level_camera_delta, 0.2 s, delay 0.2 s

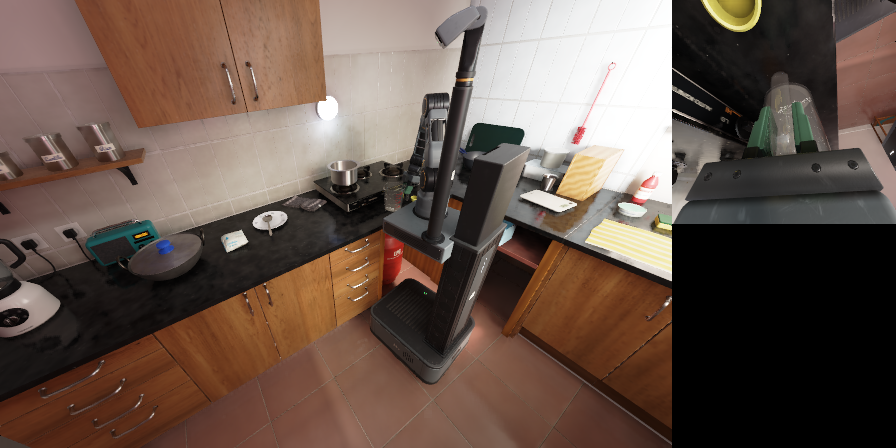R 375 643 1283, -28 96 -10, 33 0 -95, 22. Base. Camera 1583, -4 55 83, 100 7 0

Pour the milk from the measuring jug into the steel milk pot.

R500501500500499500523 B500500500
